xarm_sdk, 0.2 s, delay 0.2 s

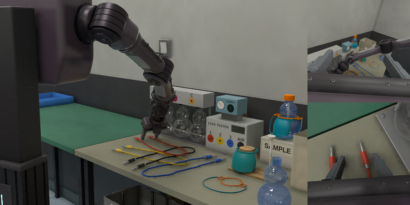R 678 -39 16, 40 49 -78, 77 -63 0, 59. L 493 159 478, 15 -99 -7, -98 -16 13, 110. Base. Camera -958 -907 522, 87 45 -18, 46 -89 0
right.set_servo_cartesian([678.2, -38.8, 16.3, 179.7, -39.0, 50.9])
right.set_gripper_position(456)
left.set_servo_cartesian([493.0, 158.9, 478.3, 117.7, -81.3, -18.5])
left.set_gripper_position(850)
base.move(0.0, 0.0, 0.0)

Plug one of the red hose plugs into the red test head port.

right.set_servo_cartesian([678.1, -38.0, 16.5, 179.7, -38.9, 50.9])
right.set_gripper_position(147)
left.set_servo_cartesian([493.4, 159.3, 478.1, 117.9, -81.4, -18.7])
base.move(0.0, 0.1, 0.0)
